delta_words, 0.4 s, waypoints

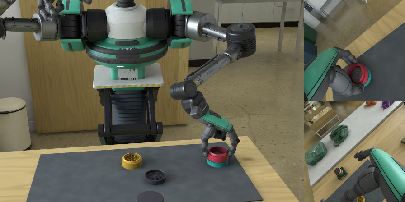R -215 135 1023, 69 52 -49, -67 22 -71, 96, tips 15 -12 123, 24 105 124, 6 106 125, -10 40 66, -22 39 60. L 191 554 994, 1 100 0, -100 1 -7, 52, tips 15 -12 124, 24 -78 126, 6 -80 125, -10 -40 59, -21 -40 54. Camera 590, 0 36 93, 100 1 0

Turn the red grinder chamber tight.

R right 1 near 1 tipaway 0t500500500i500500500m499500500r500500500l500500500 L left 1 down 7 near 1 tipaway 1 cw 54 close 15t502478496i499511499m500512498r500499497l500499498
